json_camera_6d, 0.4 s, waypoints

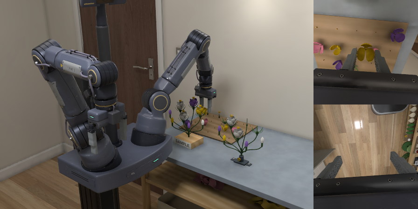R -147 119 1256, 4 93 36, 67 -29 68, 110. L 270 24 2237, 4 93 36, -75 -21 63, 38. Base. Camera 973, -4 -93 -36
{"right": {"position": [-0.147, 0.119, 1.256], "rotation": [-0.742, -0.214, 0.635, 0.669, -0.293, 0.683], "gripper": 0.110}, "left": {"position": [0.270, 0.024, 2.237], "rotation": [-0.665, 0.293, -0.686, -0.745, -0.212, 0.632], "gripper": 0.038}, "base": [0.000, 0.000, 0.000]}

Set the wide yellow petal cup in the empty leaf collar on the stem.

{"right": {"position": [-0.147, 0.119, 1.255], "rotation": [-0.742, -0.213, 0.635, 0.669, -0.295, 0.683], "gripper": 0.110}, "left": {"position": [0.309, 0.010, 2.140], "rotation": [-0.665, 0.288, -0.689, -0.746, -0.214, 0.631], "gripper": 0.035}, "base": [0.000, 0.000, 0.000]}
